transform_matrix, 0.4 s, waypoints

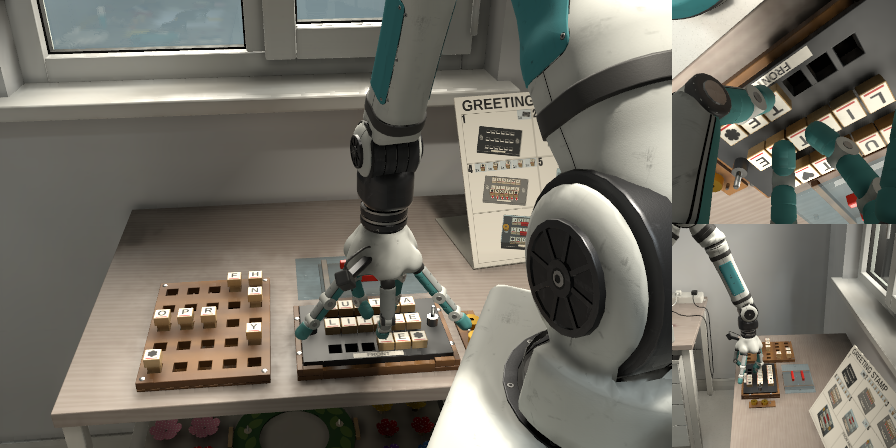R 336 -315 808, 0 0 -100, 48 -88 0, 31, tips 0 -24 147, 108 -35 133, 14 19 146, -14 19 147, -109 -36 133. Base. Camera 100 367 1350, 35 -80 -48, -92 -40 -1
matrix: 0.875 0.483 0.002 0.336 0.483 -0.875 0.003 -0.315 0.003 -0.001 -1.000 0.808; gripper: 0.031; thumb: 0.000 -0.024 0.147; index: 0.108 -0.035 0.133; middle: 0.014 0.019 0.146; ring: -0.014 0.019 0.147; little: -0.109 -0.036 0.133
base: 0.000 0.000 0.000

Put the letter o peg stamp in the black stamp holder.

matrix: 0.875 0.484 0.000 0.472 0.484 -0.875 0.004 -0.282 0.002 -0.004 -1.000 0.823; gripper: 0.032; index: 0.111 -0.036 0.130; middle: 0.014 0.020 0.146; little: -0.113 -0.037 0.130
